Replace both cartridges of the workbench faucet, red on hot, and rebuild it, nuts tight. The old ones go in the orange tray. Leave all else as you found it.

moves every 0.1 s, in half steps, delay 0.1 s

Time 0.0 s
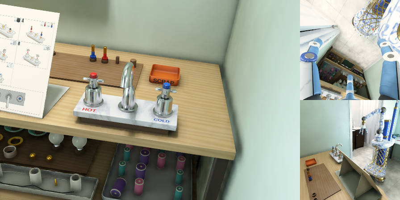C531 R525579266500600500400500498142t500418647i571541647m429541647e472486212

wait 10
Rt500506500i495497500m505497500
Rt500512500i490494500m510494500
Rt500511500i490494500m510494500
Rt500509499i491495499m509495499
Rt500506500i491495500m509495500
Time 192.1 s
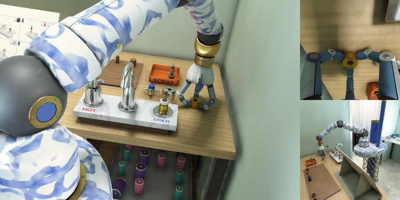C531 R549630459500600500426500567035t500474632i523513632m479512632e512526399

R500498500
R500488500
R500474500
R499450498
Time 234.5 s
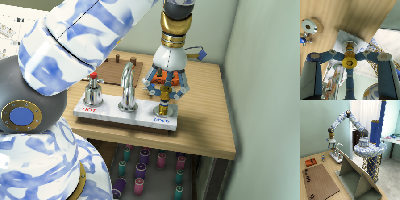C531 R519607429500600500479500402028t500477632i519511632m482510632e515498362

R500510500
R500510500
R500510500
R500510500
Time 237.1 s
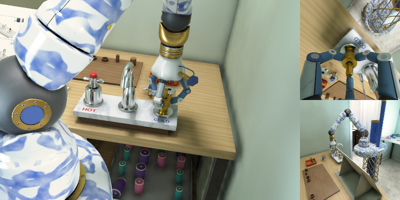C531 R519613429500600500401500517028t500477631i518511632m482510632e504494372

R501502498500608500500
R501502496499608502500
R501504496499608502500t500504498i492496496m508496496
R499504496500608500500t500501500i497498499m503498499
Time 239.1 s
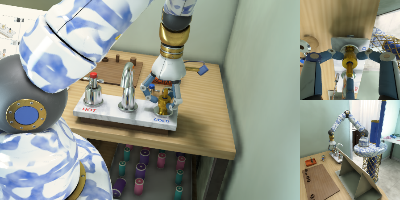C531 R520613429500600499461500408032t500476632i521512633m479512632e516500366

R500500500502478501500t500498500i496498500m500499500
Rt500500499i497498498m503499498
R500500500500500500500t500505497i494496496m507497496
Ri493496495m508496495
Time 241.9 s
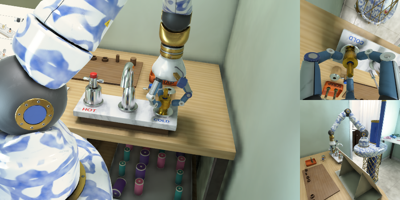C531 R520613429500600500400500503038t500473632i523513632m477514632e506495371

R500500500500392500500
R500500500500392500500m499500500
R500500500500392500500t500503500i498499500m502499500
R500500500500394500500t500505500i496497500m504498500
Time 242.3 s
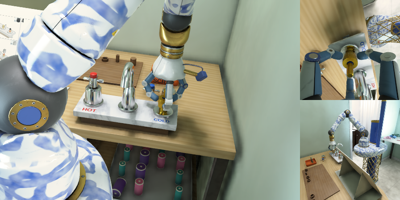C531 R520613429500600500436500423038t500473632i523513633m477513633e513498367

R500500500500400500500t500505500i496497500
R500500500500436500500t500504500i496497500m504497500
R500500500t500498500i499500500m501500500
Rt500501498i496497497m504498497
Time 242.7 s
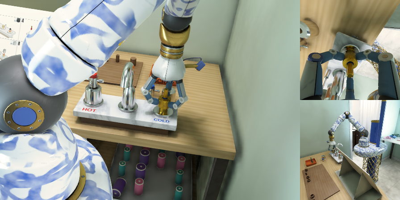C531 R520613429500600500479500402031t500477633i520512633m479511633e517501365

Rt500504497i492495495m508496495
R500500500500508500500t500502499i495497497m505497497
R500498500500544500500t500502499i494497497m506497497
R500498500500584500500t500503498i493497496m507497496e479486513
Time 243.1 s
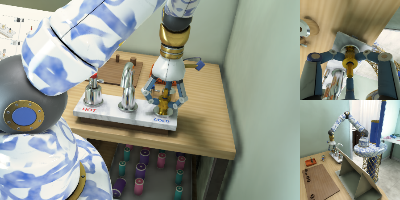C531 R520613429500600500466500406029t500477632i519511632m480511632e516500366

R499500502500604500500t500504498i492496496m508496496
R500498500500608500500t500505498i491496495m508495495
R500498500500608500500t500505498i490495494m509494495
R500498500500608500500t500506497i489495493m509494494
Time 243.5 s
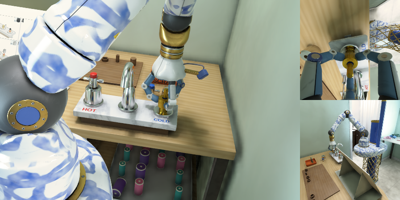C531 R520613429500600500409500458028t500478631i519510632m481511632e509496369

R500498500500610500500i489496494
R499498502500608500500
R500498500500608500500
R500498500500608500500
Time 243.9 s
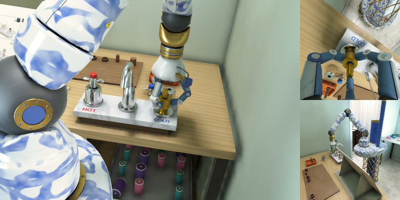C531 R520613429500600500407500537028t500478631i519510632m481511632e503493373

R499498502500608500500
R499498502500608500500t500504498i492497496m507495496
R500498500500608500500t500501499i497499499m502498499
R500498500500594500500t500499500i501500500m500501500
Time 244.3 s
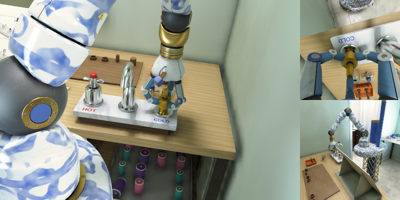C531 R520613429500600500462500593029t500477631i520510632m481511632e496492377

R500500500500518500500t500499500i501501500m499501500
R500500500500438500500t500499500i501501500m499501500
R500500500500400500500t500498500i502502500m498501500e533508481
R500500500500392500500t500497499i503501499m498502499
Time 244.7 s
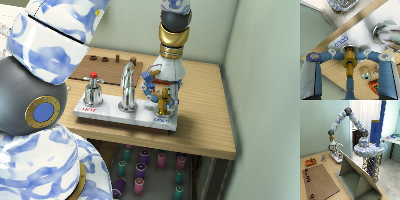C531 R520613429500600500450500587033t500475632i521512633m479512632e499492376

R500500500500390500500
R500500500500390500500t500499500i501501500m498501500
R500498500500392500500t500500501i501501501
R500500500500394500500t500500501
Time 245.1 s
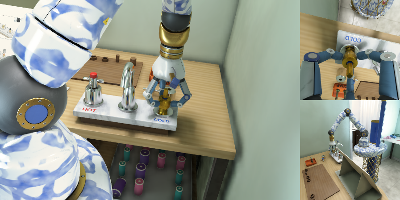C531 R520613429500600500401500513038t500473632i523513632m477514632e505494372

R500500500500392500500
R501500498500392500500
R501500498501392498500
R500500500501392498500t500503501i497499500m502499501
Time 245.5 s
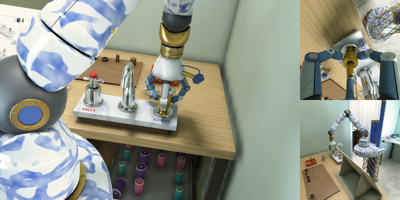C531 R520613429500600500422500437038t500473632i524513633m477514632e511497368

R500500500500392500500t500505501i495498500m504498501
R500500500500400500500t500505500
R500500500500438500500t500504500i495497500m504497500
R500500500500478500500t500500499i500499500m500500499
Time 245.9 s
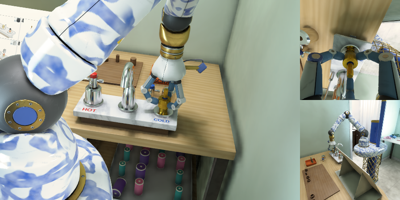C531 R520613429500600500475500403031t500477633i520512633m479512633e517501365

Rt500501498i496497497m505498497
Rt500504496i492495494m509495494
R500500500500508500500t500507496i489493493m512493493
R500498500500544500500t500505498i492494495m509495495
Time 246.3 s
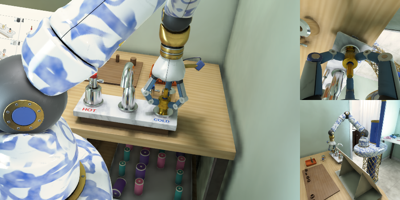C531 R520613429500600500477500403028t500478631i519511632m481511632e517501365

R500498500500586500500t500503499i494496497m507496497
R499498502500606500500t500504498i493496496m507496496
R499498502500608500500i491496495m508495495e474486517
R500498500500608500500t500506497i490495494m509494494
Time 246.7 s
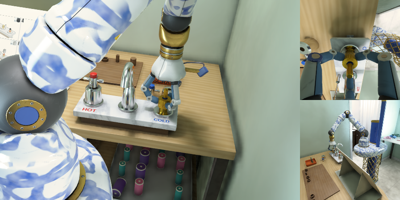C531 R520613429500600500419500441028t500478632i520510632m482511632e511497368

R500498500500608500500i489495494
R500498500500608500500
R500498500500608500500
R500498500500608500500m509494494
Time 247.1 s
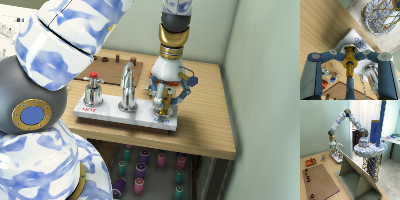C531 R520613429501600500400501508028t500478632i519510632m481511632e505494372

R500498500500608500500
R500498500502608501500
R500498500502608501500t500504498i492496496m507495496
R500498500499608502500t500501500i497499499m502498499
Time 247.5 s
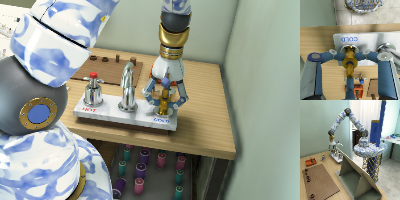C531 R520613429501600500445500583028t500478632i519510632m481511632e498492376

R500498500499592502500t500499500i501500500m500501500
R500500500500518500500t500499500i501501500m499501500
R500500500500438500500t500498499i501501499m498501499
R500500500500398500500t500498499i502501499
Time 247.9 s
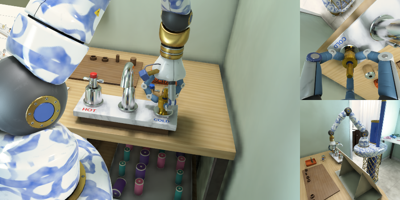C531 R520613429500600500459500591032t500475632i521511633m479512633e497492377

R500500500500392500500t500497500i503501500m498502500
R500500500500392500500t500498500i502501500m498501500
R500500500500392500500i502502500m498501500
R501498498501392498500
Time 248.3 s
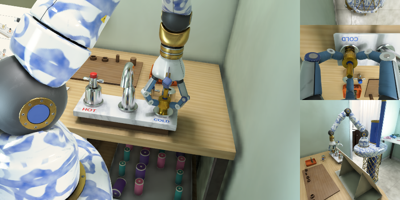C531 R520613429500600500406500533037t500473632i523512632m478513632e503494373

R500500500501392498500t500500501e534512479
R500500500500392500500m499500501
R500500500500392500500
R500500500500392500500
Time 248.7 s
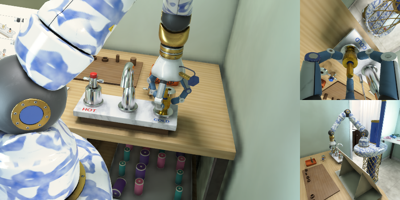C531 R520613429500600500407500464039t500473633i524514632m477514632e510497369

R501500498500392500500t500503500i498499501m502499500
R501500498500392500500t500505500i496498501m505497500
R500500500500400500500
R500500500500438500500t500503500i495498500m505497500
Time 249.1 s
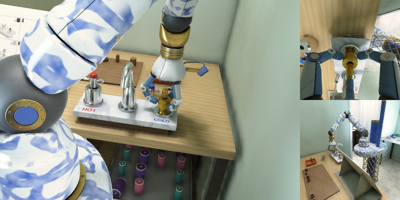C531 R520613429500600500470500405032t500477633i521512633m479512633e517501365

R500500500500478500500t500498500i495497500m500500499
Rt500499499i498498498m503499498
Rt500503498i495496496m507497496
R500500500500508500500t500503498i495497496
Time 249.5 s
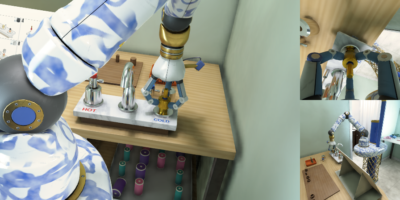C531 R520613429500600500479500402031t500476632i520511633m479511633e517501365

R500498500500544500500t500503499
R500498500500586500500t500503498i493497496m507497496
R500498500500606500500t500504498i492497496m508496496
R500498500500608500500t500505498i491496495m509495495
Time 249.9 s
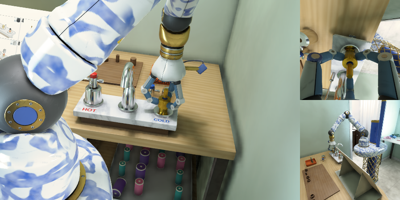C531 R520614429500600500441500420029t500477632i520510632m481511632e513498367

R500498500500608500500t500505497i490496494m510494494
R500498500500608500500t500506497i489496494
R500498500500608500500m510493494
R500498500500608500500
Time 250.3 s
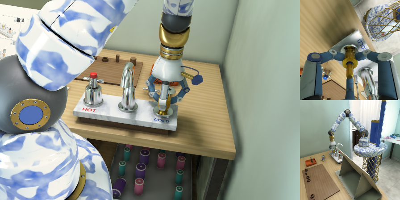C531 R520614429500600500400500497028t500478632i519510632m481511632e506495372

R500498500500608500500
R500498500500608500500
R500498500500608500500
R500498500500608500500t500504498i492497496m508495496e479496513
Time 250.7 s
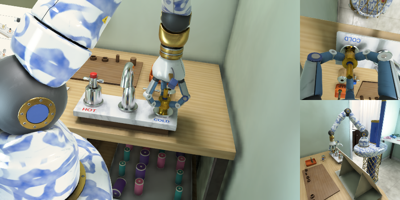C531 R520614429500600500422500563028t500478632i519510632m481510632e499492376

R500498500500608500500t500502500i497499499m503498499
R500498500500594500500t500499500i501500500m500501500
R500500500500518500500i501501500m499500500
R500500500500436500500t500498499i501501499m498501499
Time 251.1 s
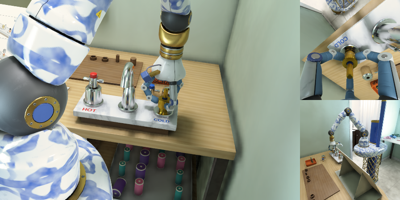C531 R520614429501600500475500597031t500476632i521511633m480511633e496492378

R500500500500398500500t500498499i502501499m498501499
R500500500500392500500t500497499i503501499m498502499
R500500500500392500500t500498500m498502500
R501500498500392500500t500499501i502502501
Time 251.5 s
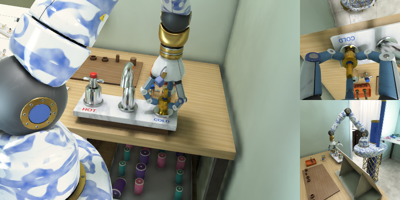C531 R520614429500600500420500560036t500473631i523512632m478512632e502493374

R501500498500392500500
R500500500500392500500
R500500500500392500500
R500498500500392500500
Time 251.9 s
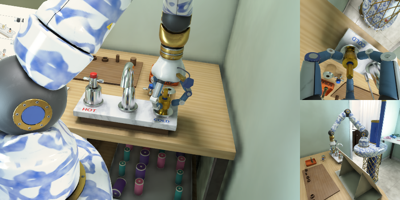C531 R520614429500600500401500483038t500473632i524513633m477513632e508496370

R500500500500392500500
R500500500500392500500t500504500i497499500m502499500
R500500500501392498500t500506500i495498500m504498500
R500500500501400498500
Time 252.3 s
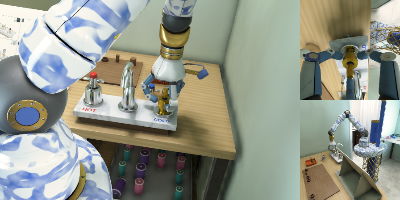C531 R520614429500600500444500417036t500475632i523513633m478513632e515500366

R501500498500438500500t500503500i496497500m504498500
R500500500500478500500t500498500i499499500m501500500
Rt500501498i496497497m504498497
R500500500t500504497i494495495m507496496
